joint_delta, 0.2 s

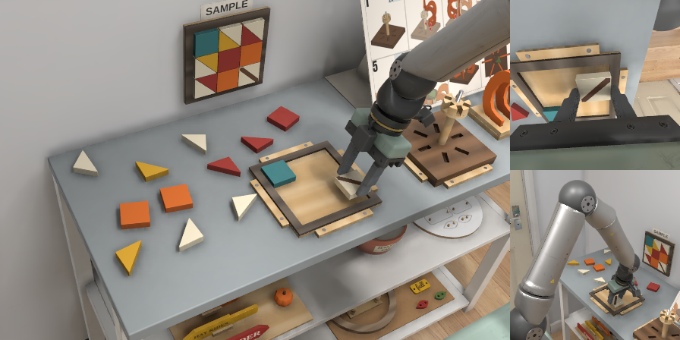R joints -1 24 2 123 30 36 68, 457 88 49, 1 31 -95, -100 1 0, 49. Torso joints 461. Camera -87 681 823, 58 -40 -70, -50 -86 8

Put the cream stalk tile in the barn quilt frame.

R491507494497490499512494
